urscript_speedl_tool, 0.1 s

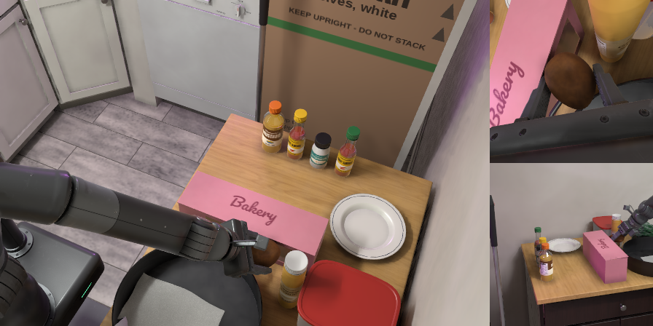R 58 1025 510, 61 76 23, 16 16 -97, 62. Camera 1133, 2 80 60, 100 -2 0

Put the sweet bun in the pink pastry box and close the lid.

speedl(in_tool([0.089, -0.043, -0.078, 0.00, 0.00, 0.00]), a=5)
rq_move(117)
